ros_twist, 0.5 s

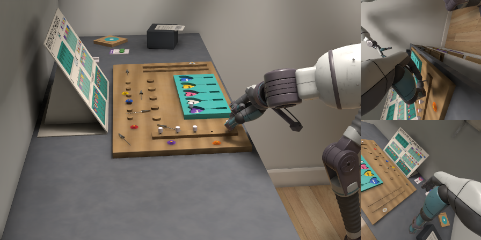R 537 -547 283, 0 0 -100, 100 0 0, 119, tips 21 -14 152, 30 130 154, 6 130 155. L 741 127 51, 52 -54 -67, 67 74 -7, 0, tips 24 -42 134, 27 -68 136, 9 -55 83. Camera 1542 1374 696, -43 -81 -40, -88 47 0

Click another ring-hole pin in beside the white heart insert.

right_twist: {linear: {x: 0.000, y: 0.000, z: 0.000}, angular: {x: 0.00, y: 0.00, z: 0.00}}
right_gripper: {position: 0.119}
right_thumb: {thumb_x: 0.000, thumb_y: 0.000, thumb_z: 0.000}
right_index: {index_x: 0.000, index_y: 0.000, index_z: 0.000}
right_middle: {middle_x: 0.000, middle_y: 0.000, middle_z: 0.000}
left_twist: {linear: {x: 0.002, y: -0.001, z: -0.009}, angular: {x: 0.00, y: 0.00, z: 0.00}}
left_gripper: {position: 0.001}
left_thumb: {thumb_x: 0.000, thumb_y: 0.000, thumb_z: 0.000}
left_index: {index_x: 0.000, index_y: 0.000, index_z: 0.000}
left_middle: {middle_x: 0.000, middle_y: 0.000, middle_z: 0.000}
